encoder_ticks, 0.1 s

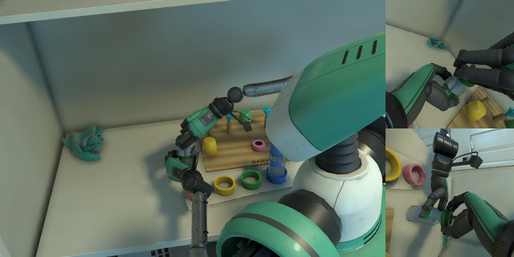R joints 92 63 -97 102 118 -29 -93, 574 -162 139, 67 13 -73, -12 99 6, 44, tips 14 14 124, 23 73 126, 6 73 124, -10 43 56, -22 42 51. L joints 35 3 -52 81 -23 -33 127, 589 -161 68, 40 -86 -33, -91 -42 1, 45, tips 16 -13 124, 25 -72 125, 8 -73 125, -10 -43 56, -22 -42 51. Torso joints 257. Base. Camera -126 545 883, 56 -60 -57, -76 -65 -6
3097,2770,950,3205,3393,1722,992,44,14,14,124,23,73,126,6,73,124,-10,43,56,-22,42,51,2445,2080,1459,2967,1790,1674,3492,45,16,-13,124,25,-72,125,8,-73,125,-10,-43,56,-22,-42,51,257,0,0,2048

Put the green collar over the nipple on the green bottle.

3095,2771,943,3207,3385,1720,997,28,17,33,121,23,61,123,7,68,124,-11,42,56,-22,42,51,2443,2078,1459,2960,1785,1676,3494,30,17,-59,109,21,-49,118,6,-51,118,-11,-42,56,-21,-42,51,256,0,0,2048
